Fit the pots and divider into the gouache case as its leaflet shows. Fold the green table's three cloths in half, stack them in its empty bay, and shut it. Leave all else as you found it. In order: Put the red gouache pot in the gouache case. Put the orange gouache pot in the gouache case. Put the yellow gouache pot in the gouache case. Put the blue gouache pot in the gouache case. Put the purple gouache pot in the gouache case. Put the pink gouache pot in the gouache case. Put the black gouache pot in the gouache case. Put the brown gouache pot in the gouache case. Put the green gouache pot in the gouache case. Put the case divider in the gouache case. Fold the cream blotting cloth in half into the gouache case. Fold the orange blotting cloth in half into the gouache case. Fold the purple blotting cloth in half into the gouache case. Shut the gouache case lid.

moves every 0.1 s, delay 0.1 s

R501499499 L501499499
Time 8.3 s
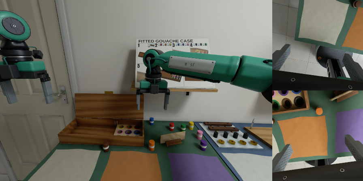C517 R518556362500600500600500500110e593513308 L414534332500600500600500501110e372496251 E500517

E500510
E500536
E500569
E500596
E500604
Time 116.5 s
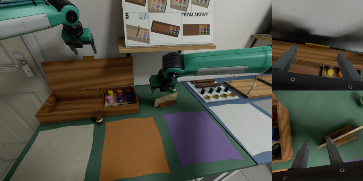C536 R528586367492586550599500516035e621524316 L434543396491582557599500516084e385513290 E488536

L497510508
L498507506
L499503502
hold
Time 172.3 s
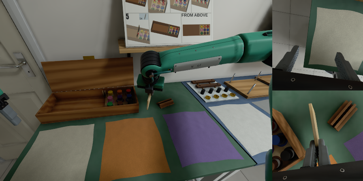C536 R519586362511591541597500474005e602516325 L394572304500600500599500516076e341537229 E488536

R458498505500489500500
R458499505500489501500
R458499505500489501500
R458499504500489500500e466501510
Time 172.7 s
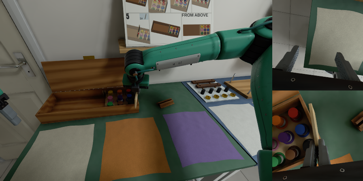C536 R499586364503591542600500492005e589515330 L394572304500600500599500516076e342537229 E488536

R458498504499489500500e465502509
R458498504500489500500e467504508
R458499505500489501500e467506508
R458499505500490501500e466506507
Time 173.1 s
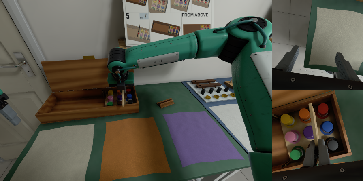C536 R481586366497591541600499508005e575516333 L394571304500600500599500516076e342537229 E488536

R459498505499494501500e463506506
R459499504
R459499504499499500500
R461500504
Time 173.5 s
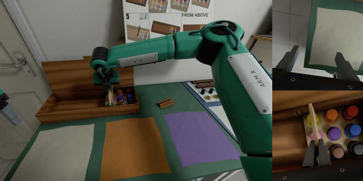C536 R463586368494592539599500516005e560518336 L394572304500600500599500516076e342537229 E488536

R472504503499500500500
R485508501
R495505500
hold
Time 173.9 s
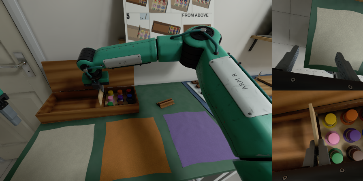C536 R453588370494592538599499516005e547521336 L394572304500600500599500516076e342537229 E488536

R501499499
hold
hold
R501501500
R501503500
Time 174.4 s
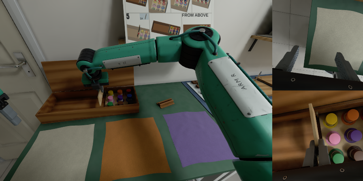C536 R452588370494592538599500516005e547522336 L394572304500600500599500516076e342537229 E488536

R501504500
R501504500
R501502501
R501501501
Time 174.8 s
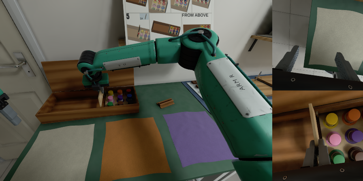C536 R452590370494592538599500516005e546523336 L394572304500600500599500516076e342537229 E488536

R501500501501500501500
R501501500502500501500
R501501499502500500500
R501502498502500500500
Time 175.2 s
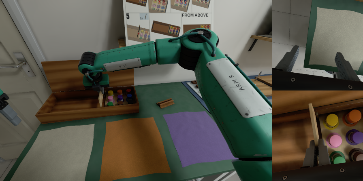C536 R452591371494592539599500516005e547523337 L394572304500600500599500516076e342537229 E488536

R501502498502500500500
R501503498502500501500
R501504499
R502505499
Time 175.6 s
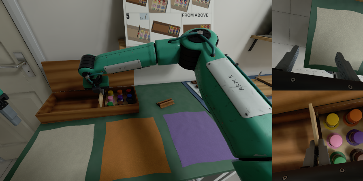C536 R452593370493590542599500516005e546523337 L394572304500600500599500516076e342537229 E488536

R501506499
R501505499
R501503499
hold
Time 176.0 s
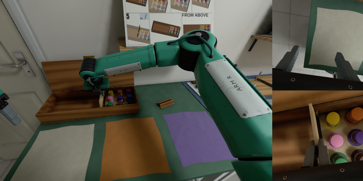C536 R452595370493591542599500516005e546524337 L394572304500600500599500516076e342537229 E488536

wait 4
R502499499
hold
hold
hold
R501502499
R501506498
